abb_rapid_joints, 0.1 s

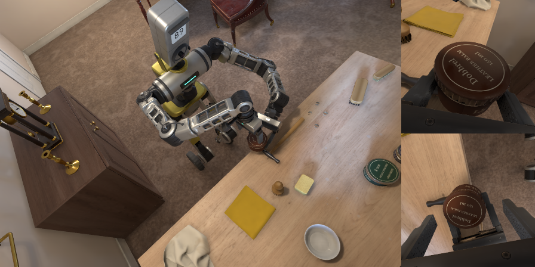R joints 102 9 -78 67 -87 103 149, 507 -9 153, 8 4 -100, -100 -1 -8, 97. L joints 54 33 -47 91 -80 57 -43, 523 18 60, 18 -89 -43, -98 -20 0, 78. Torso joints 337. Camera 830 -307 927, -52 17 -84, 63 74 -24
T_ROB_R: MoveAbsJ [101.9,8.5,-78.4,67.4,-86.8,102.8,149.3], vmax, fine, tool0;
T_ROB_R: g_MoveTo 97.4;
T_ROB_L: MoveAbsJ [53.7,32.9,-47.5,90.8,-80.4,56.7,-43.5], vmax, fine, tool0;
T_ROB_L: g_MoveTo 78.1;
Set_torso [336.7];

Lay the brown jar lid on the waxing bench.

T_ROB_R: MoveAbsJ [102.7,-0.2,-81.8,52.0,-85.2,103.7,143.8], vmax, fine, tool0;
T_ROB_L: MoveAbsJ [53.6,32.9,-47.4,90.8,-80.3,56.7,-43.5], vmax, fine, tool0;
T_ROB_L: g_MoveTo 60.1;
